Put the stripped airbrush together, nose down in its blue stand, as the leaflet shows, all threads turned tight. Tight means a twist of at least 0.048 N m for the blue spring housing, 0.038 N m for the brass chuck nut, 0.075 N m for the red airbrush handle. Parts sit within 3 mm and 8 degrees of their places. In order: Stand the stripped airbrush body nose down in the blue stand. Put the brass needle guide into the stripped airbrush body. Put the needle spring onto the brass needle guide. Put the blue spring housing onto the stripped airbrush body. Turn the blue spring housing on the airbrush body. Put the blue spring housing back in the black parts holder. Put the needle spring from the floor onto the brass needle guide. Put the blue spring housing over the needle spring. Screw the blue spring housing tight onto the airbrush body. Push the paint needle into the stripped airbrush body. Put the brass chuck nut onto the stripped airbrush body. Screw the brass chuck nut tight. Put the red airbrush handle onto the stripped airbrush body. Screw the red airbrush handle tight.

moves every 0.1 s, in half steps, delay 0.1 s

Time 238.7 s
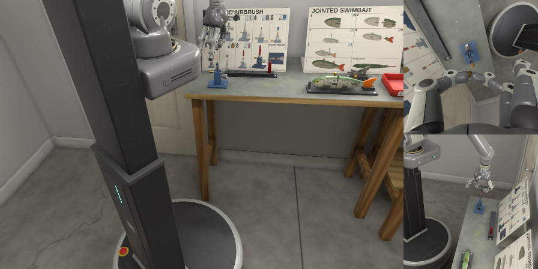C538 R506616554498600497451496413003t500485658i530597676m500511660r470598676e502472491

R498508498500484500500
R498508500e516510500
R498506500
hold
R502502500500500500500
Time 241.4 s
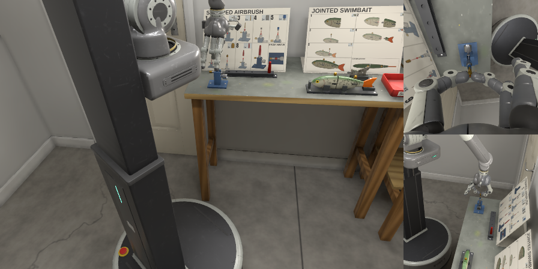C538 R506626553496600497466496406003t500485658i530597676m500511660r470598676e514481491

hold
R500500500
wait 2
R500502500
R500504500
R500506500
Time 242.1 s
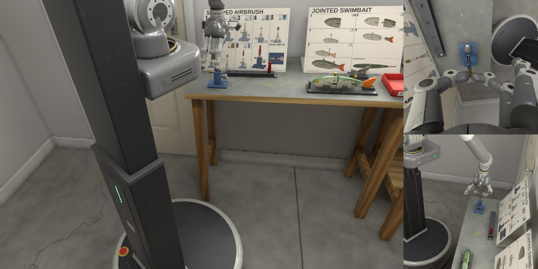C538 R506626553496600497466496406003t500485658i530597676m500511660r470598676e515482491

R500510500
R500512500
R500510500
R500510500
R500508500
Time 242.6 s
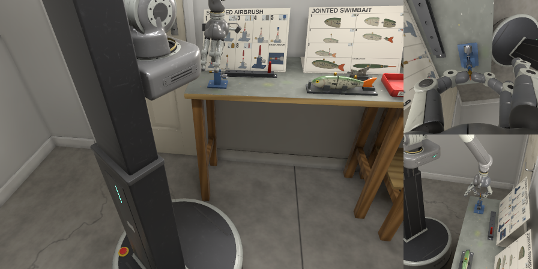C538 R506628553496600497466496406003t500485658i530597676m500511660r470598676e515483492

R500506500
R500504500
R500504500
hold
R500502500
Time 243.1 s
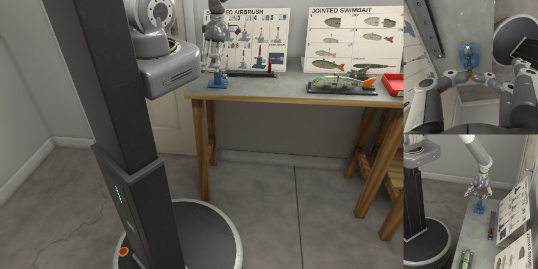C538 R506630553496600497466496406003t500485658i530597676m500511660r470598676e515484493

hold
hold
R500502500500546500500t500506496i500500499m500492496r500499500
R498502500500592500500t500507496
R498502500500606500500i500499500r500499500
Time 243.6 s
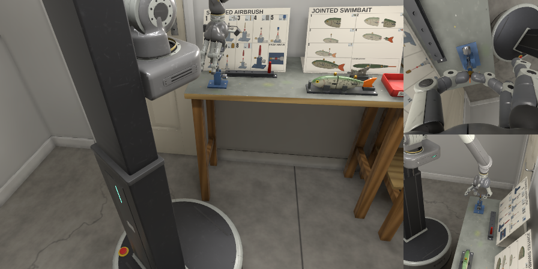C538 R506630553495600499444496417003t500485658i530597676m500511660r470597676e514484493

R500502500500606500500i500498501r500498501
R500502502500608500500m500491496
R500502502500608500500
R500502500500608500500e448484522
R500502500500608500500
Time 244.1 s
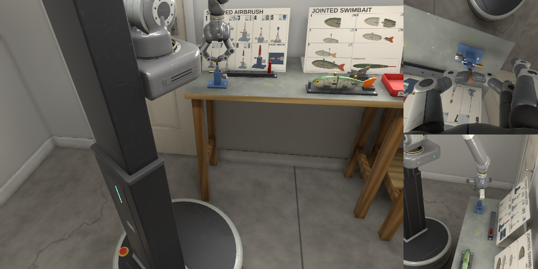C538 R505630554496600504400496506003t500485657i530595676m500511660r470595677e505479497

R500502502500606500500
R500502500498606500500
R500502500498606500500
R500502500500606500500
R502502500500606500500
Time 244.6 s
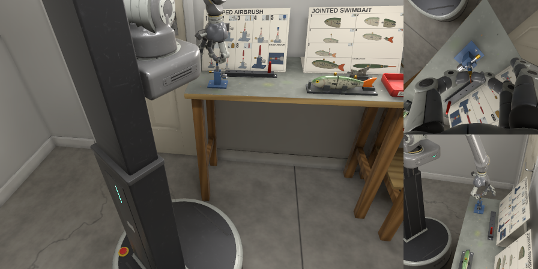C538 R506630554501600505454496589003t500485657i530595676m500511660r470594677e490476503

R502502500500606500500
R500502500498606500500
R500502498498606500500
R502502498500606498500
R502502498500606498500e438516523
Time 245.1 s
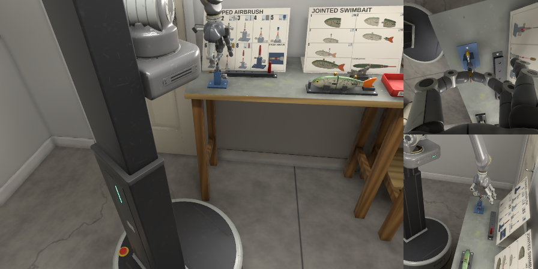C538 R506630554504600502553496585003t500485657i530595676m500511660r470594677e476477508

R500502500500606500500
R500502500500606500500
R500502498500604500500
R500502498500604500500
R500502498500606500500
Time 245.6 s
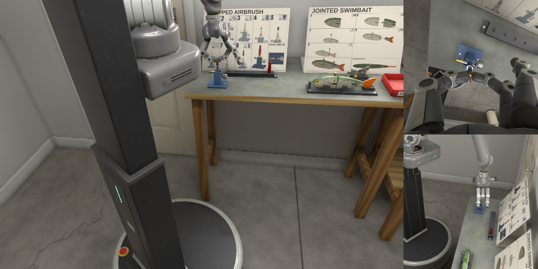C538 R506630553504600497600496499003t500485657i530595676m500511660r470594677e461482514

R500502500500606500500
R498500498500606500500
R498500498500606500500
R500500500500606500500e459536518
R500502500500606500500
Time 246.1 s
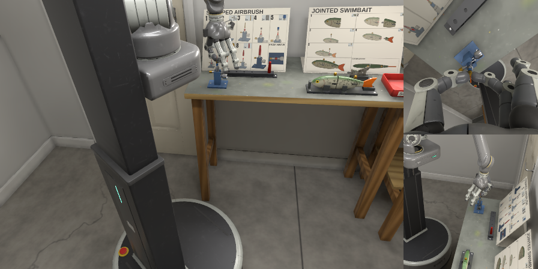C538 R506630553499600496550497413002t500485657i530595676m500511661r470594677e450489518

R498502500500606500500
R498500498500606500500
R498502500500604500500t500506497m500490494
R498502500500604500500
R498500500500606500500
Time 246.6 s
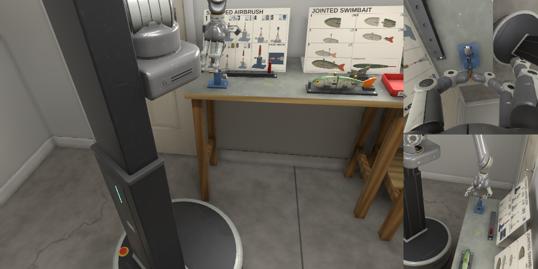C538 R506630553496600499452497413002t500485658i530595676m500511661r470594677e439499522

R498500500500606500500
R500502500500606500500
R500502500500598500500e463542504
R500500500500560500500
R500500500500520500500
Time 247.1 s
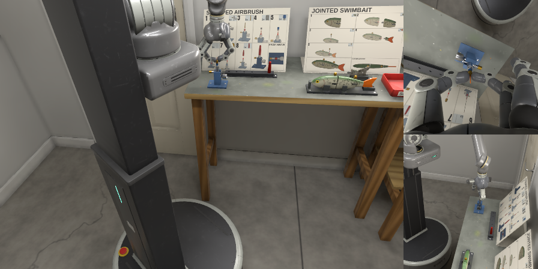C538 R505630554496600503401497489002t500485658i530595676m500511660r470594677e429509524

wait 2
Rt500504498m500493496
Rt500501499m500497499
Rt500499500m500501500
Rt500498500m500502500
Rt500496500m500504500
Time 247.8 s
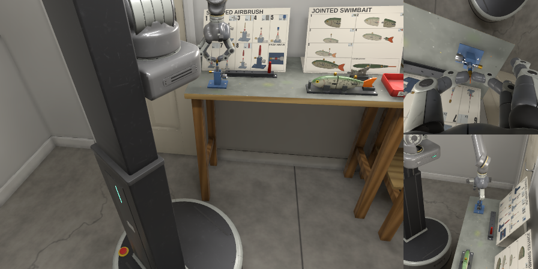C538 R505630554496600503400497493004t500484658i530595676m500511660r470594677e428510524

Rt500495500m500505500
Ri500515492m500506500r500515492
R500500500t500498500i500517491m500504500r500520488
Ri500520487r500521487
Ri500515489r500516489
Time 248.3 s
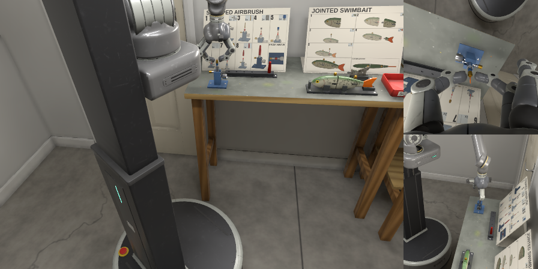C538 R505630554496600503400497493015t500480658i530609669m500518660r470609668e428510524

R500500500500492500500i500512490r500511492
R500500498500456500500i500508494r500506495
R500500498498416500500i500505496r500503497
R502500500498398500500r500502498
R502500498500396500500r500502498
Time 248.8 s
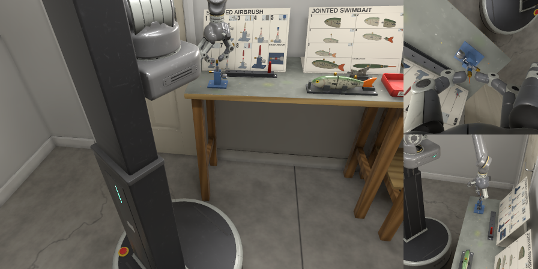C538 R505630553496600500413497451015t500479658i530624657m500518661r470622659e431506523

R500500500500396500500i500502498r500504496
R500500500500396500500e527472494
R502500500500396500500
R500502498500398498500
R502500498500398498500
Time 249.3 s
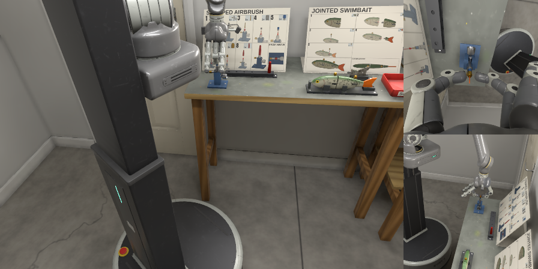C538 R506631553498600497496497400015t500479658i530622659m500518661r470622659e441497522

R502500500500396500500
R500500502500396500500
R500500500500398498500
R500500500500398498500
R502500500500396500500
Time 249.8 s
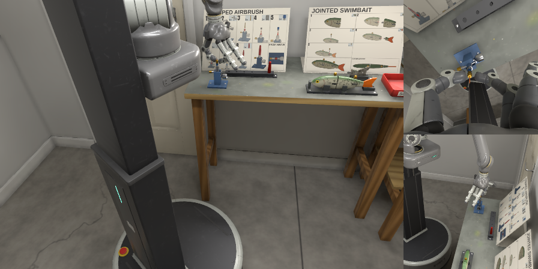C538 R506631553503600497582496443015t500480658i530622659m500518661r470622659e451488518

R502500500502398502500
R502500500502398502500
R500500500500396500500
R498500502500396500500
R498500502500398500500
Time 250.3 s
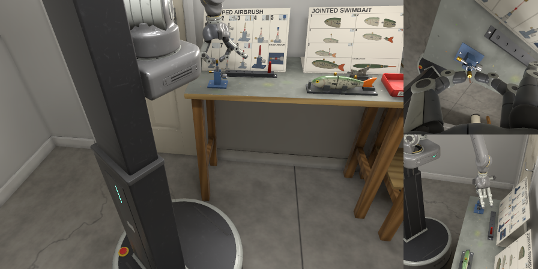C538 R506631554504600501592496540015t500480658i530622659m500518661r470622659e466481513

R502498500500398500500
R500500500500396502500
R498500500500396502500
R500500500500398500500
R500498500500398500500e543498482
